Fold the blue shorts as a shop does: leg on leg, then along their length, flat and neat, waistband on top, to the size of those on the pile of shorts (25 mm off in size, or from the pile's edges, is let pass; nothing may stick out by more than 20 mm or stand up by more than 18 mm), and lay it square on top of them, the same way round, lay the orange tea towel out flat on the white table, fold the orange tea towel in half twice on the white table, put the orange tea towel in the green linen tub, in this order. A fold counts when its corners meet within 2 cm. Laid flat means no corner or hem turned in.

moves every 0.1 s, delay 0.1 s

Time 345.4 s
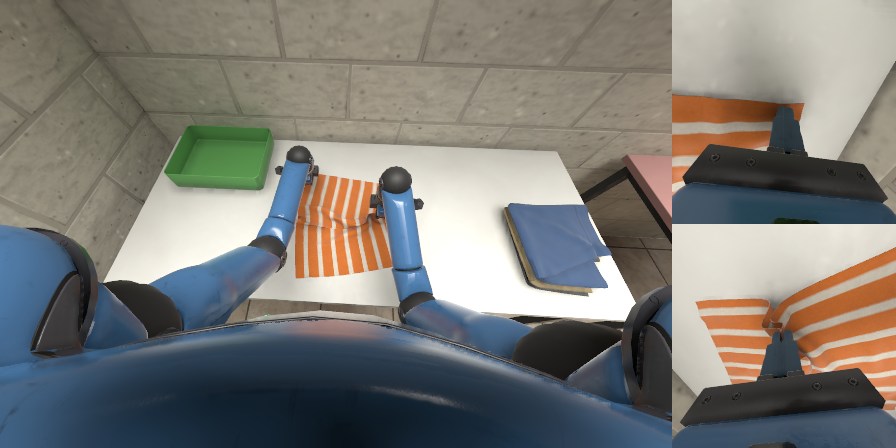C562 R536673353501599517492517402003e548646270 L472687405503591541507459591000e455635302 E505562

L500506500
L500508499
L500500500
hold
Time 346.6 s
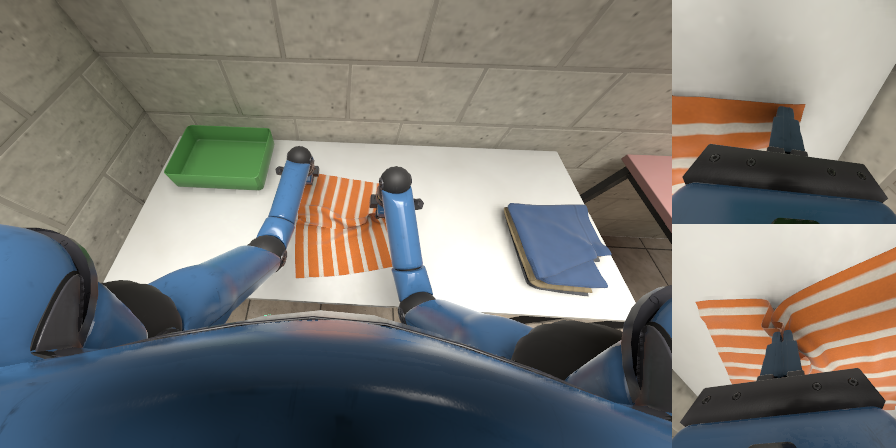C562 R536673353501599517492517402003e548646270 L472688405503591541507459591000e455634303 E505562

L499504515
L499504516
L499504516
L499504516
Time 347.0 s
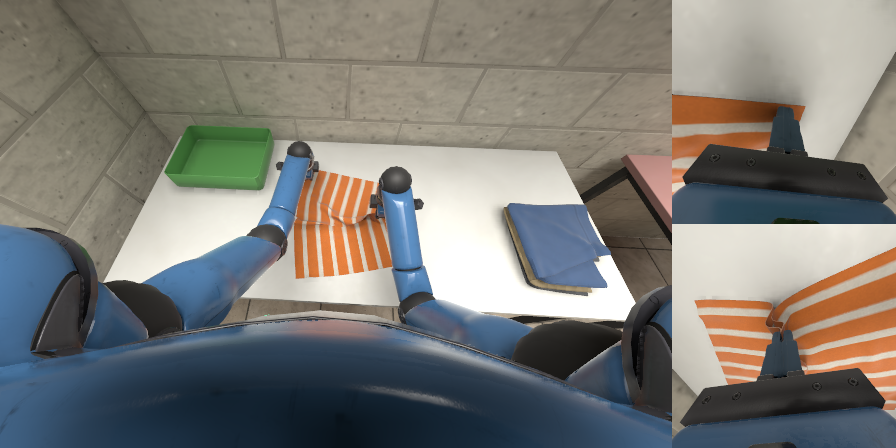C562 R535672353501598517492517402003e548646271 L472688412503591541507459591000e455630309 E505562

L499504516
L499503515
L499503514
L499503512
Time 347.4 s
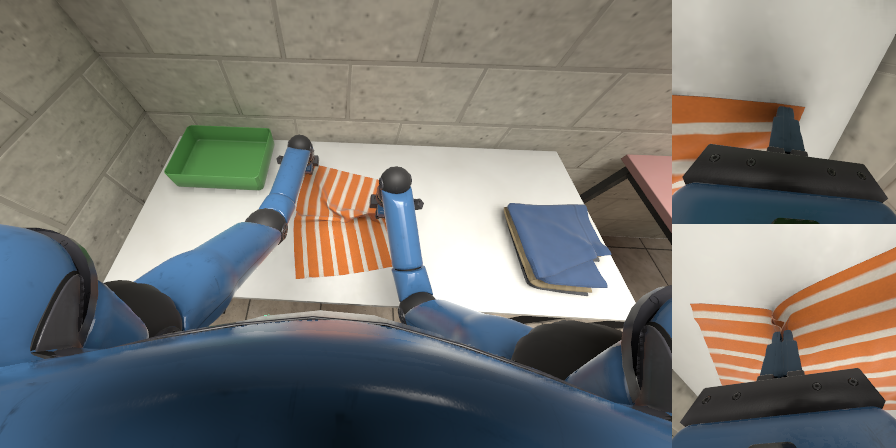C562 R535672353501599517492517402003e548646271 L472688418503591541507459591000e456623316 E505562

L500503508
L500503504
hold
hold
